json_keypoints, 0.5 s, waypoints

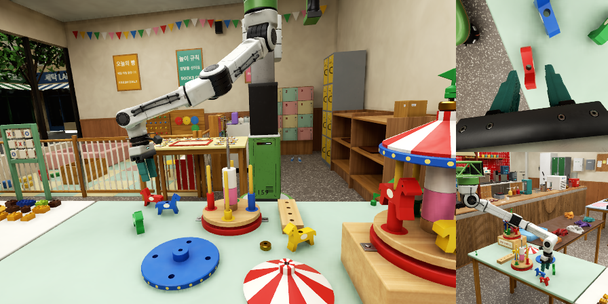R 638 -433 125, 1 16 -99, 99 -11 -1, 40. Base. Camera 1475 7 382, -97 -15 -20, -15 99 -5
{"arm": {"points": [636.7, -451.9, 243.8, 608.3, -429.9, 125.5, 668.2, -436.7, 125.2]}, "base": [0.0, 0.0, 0.000]}

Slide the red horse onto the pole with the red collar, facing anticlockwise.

{"arm": {"points": [619.0, -481.0, 215.0, 591.9, -462.6, 95.7, 651.5, -471.7, 96.0]}}
